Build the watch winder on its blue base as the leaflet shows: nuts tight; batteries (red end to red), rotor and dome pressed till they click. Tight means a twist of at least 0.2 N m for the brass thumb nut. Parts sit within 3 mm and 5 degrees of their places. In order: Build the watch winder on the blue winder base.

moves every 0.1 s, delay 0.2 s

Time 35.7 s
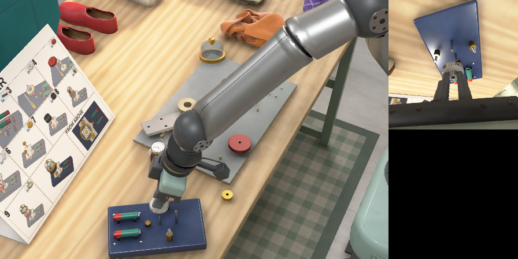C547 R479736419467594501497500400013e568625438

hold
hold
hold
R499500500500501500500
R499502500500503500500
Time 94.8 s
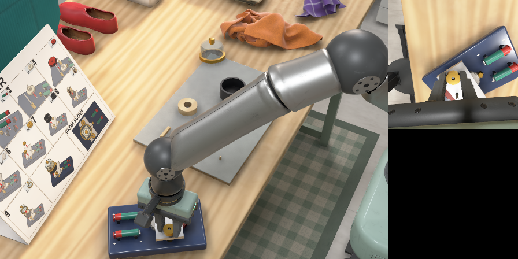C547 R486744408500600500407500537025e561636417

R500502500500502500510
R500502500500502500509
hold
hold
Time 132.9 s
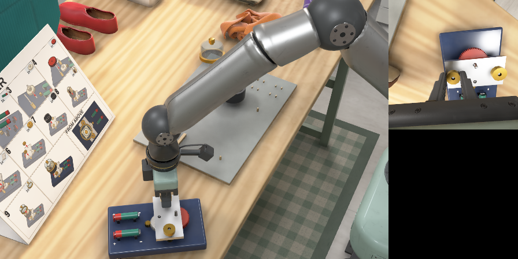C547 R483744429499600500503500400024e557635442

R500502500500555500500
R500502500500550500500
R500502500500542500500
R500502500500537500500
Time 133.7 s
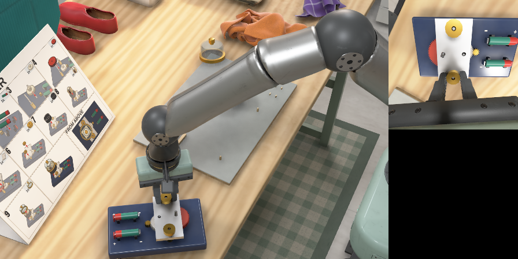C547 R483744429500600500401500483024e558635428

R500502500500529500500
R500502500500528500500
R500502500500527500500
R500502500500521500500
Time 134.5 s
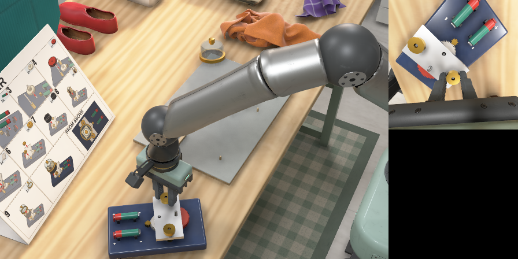C547 R483744428500600500415500553025e559637421

R500502500500502500509
hold
hold
hold
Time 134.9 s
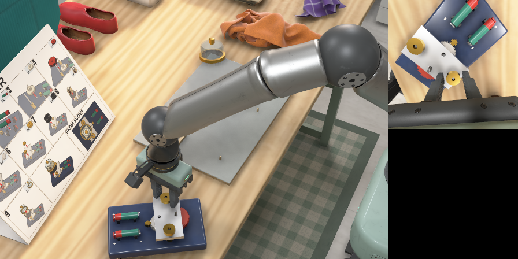C547 R483745428500600500416500554033e558637421

hold
R500492501
R501484503500499500500
R506477513500494500500
R512474526500488500540
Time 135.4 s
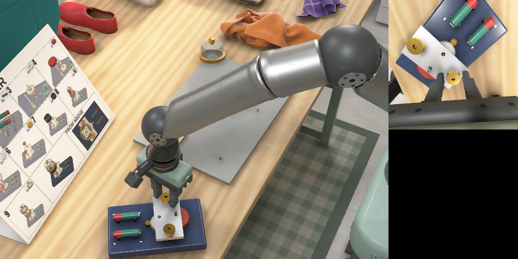C547 R483744429500600500416500554033e559636421

R518483541500482500540
R522497551500478499531
R524503556500476499500
R525503556500476500500
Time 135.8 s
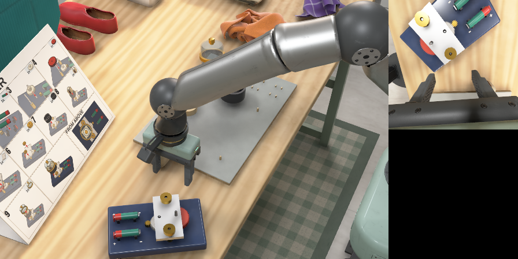C547 R488734440499600500408499539073e565629428

R525502556500475500500
R525503555500475499500
R525503556500476500500
R524503556500476500500
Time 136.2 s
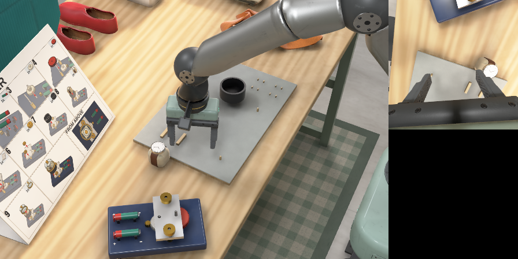C547 R498736465500600500400500503083e568624443

R524503556500475500500
R525503556500475500500
R525502556501476500500
R524502554501476500500
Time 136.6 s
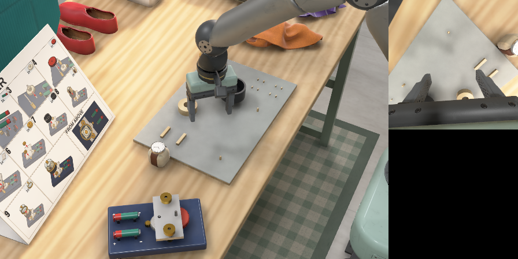C547 R508737490500600500406500465083e572623457

R521503549500478500500
R518502542500481500500
R513502529500487499500
R508501517500493499500
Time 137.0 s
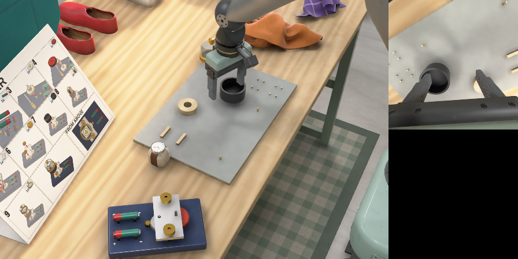C547 R518738514499600500424499434083e576624470

R503500508501497500500
hold
R500500499500500500500
hold
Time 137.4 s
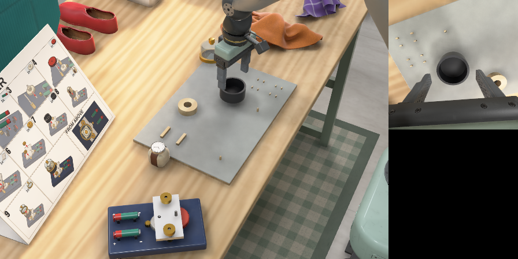C547 R522738523500600500434500425083e577625476

R500501500
R500503500
R500508500
R500514499
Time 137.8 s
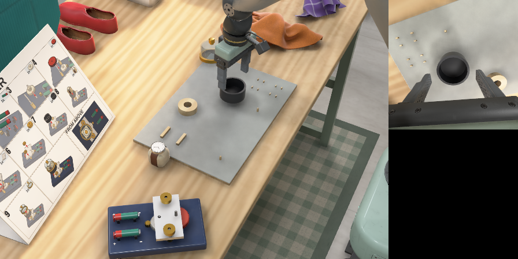C547 R522739523500600500434500425083e577625476

R500519499499500500500
R500520500
R500518501
R500513500
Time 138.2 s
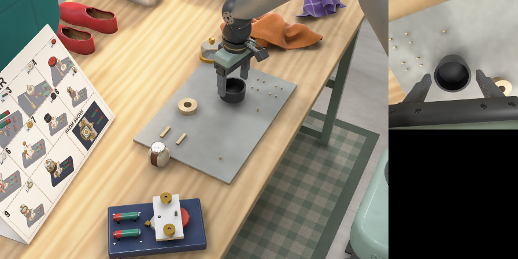C547 R522745523500600499434500425083e575628477

R500509500
hold
hold
R500500500500500500460
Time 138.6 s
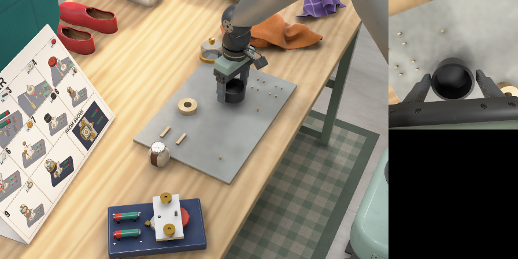C547 R522751523500600499434499425083e572630479

R500500500500500500460
R500500500500500500460
R500500500500500500490
R500500500500500500490
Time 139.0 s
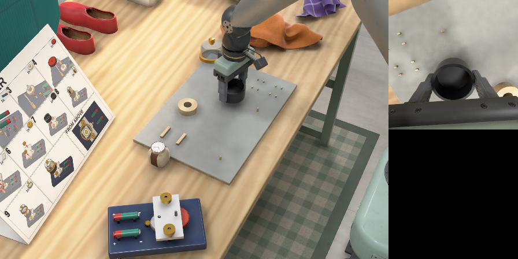C547 R522751523500600499434499425069e572631480

R500500500500500500490
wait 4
R500493500
R500484498500499500500
R497473490500497500500
R493467479500495500500
R487474464500492500500
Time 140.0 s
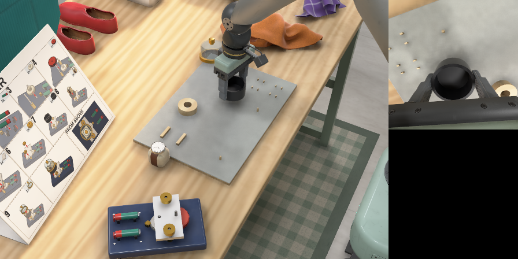C547 R522748523500600499435499424069e573629478

R483486451500489500500
R481493445500487500500
R481495444500486500500
R480496444500486500500
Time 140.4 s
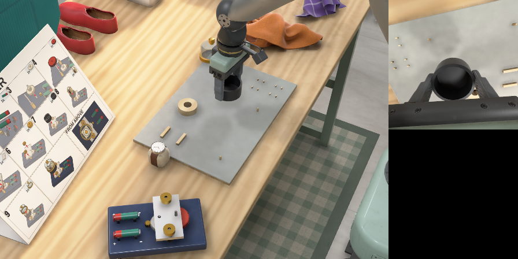C547 R517737508500600500444500417069e577622469

R480496444500487500500
R481495444500487500500
R481495444499487500500
R481496444499487500500
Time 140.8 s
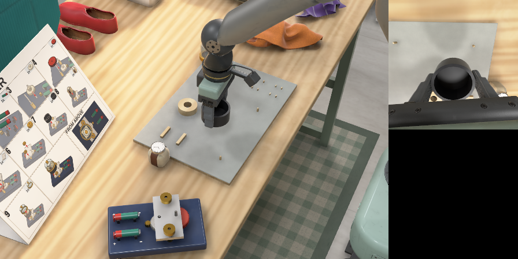C547 R509735482500600500463500407069e577620459

R481496444500486500500
R480495444500486500500
R481496445500487500500
R481496445500487500500
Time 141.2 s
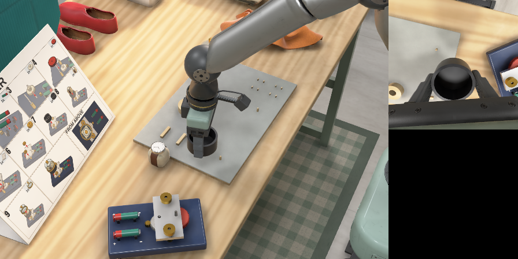C547 R501733457500600500483500401069e574621451

R481495445500487500500
R482497449500488500500
R485500456499489500500
R491506472499493500500
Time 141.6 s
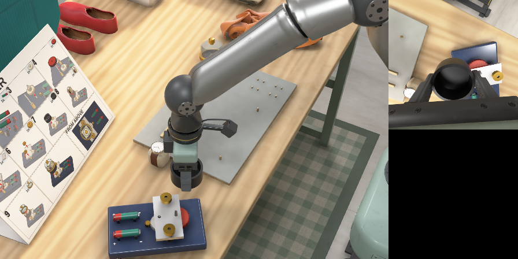C547 R493731432500600500503500400069e569624443

R496511489
R498507497500499501500
hold
R501500500
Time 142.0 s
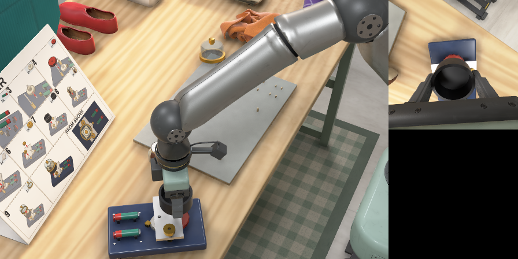C547 R489733419501600500514500401069e564628438

hold
hold
R500502500
R500505500
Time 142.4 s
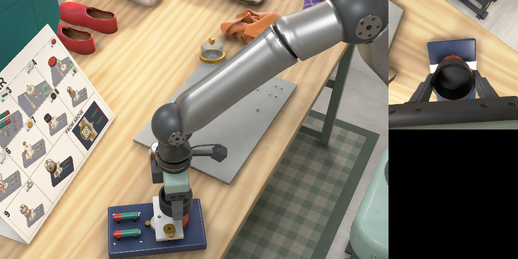C547 R489734419500600500515500401069e564628438

R500506500
R500505500
R500504500
R500504500
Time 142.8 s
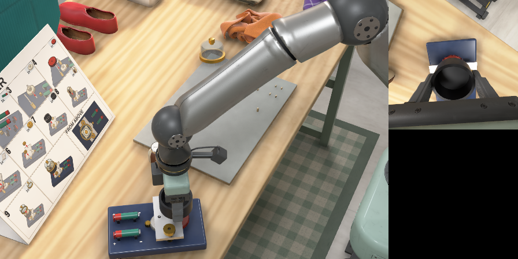C547 R489736419500600500515500401069e563629438

R500505500
R500505500
R500505500
R500504500
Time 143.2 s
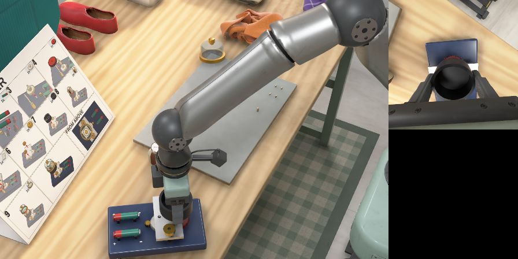C547 R489738419500600500515500401069e562630438

R500504500
R500503500
R500503500
hold
